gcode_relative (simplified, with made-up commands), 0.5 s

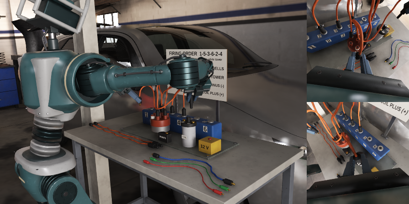R 520 -241 1056, 34 60 -73, 87 -49 0, 19. L 443 34 1028, 53 -42 -74, -63 -77 -1, 16. Base. Camera -446 -1093 1330, 64 74 -22, 74 -67 -5

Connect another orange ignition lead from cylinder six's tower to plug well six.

T1 G91 G1 X99.6 Y-11.9 Z-41.7 A0.9 B-0.1 C-0.2 S0.3
T2 G91 G1 X66.8 Y-51.2 Z-18.8 A-0.5 B-0.2 C8.3 S0.1
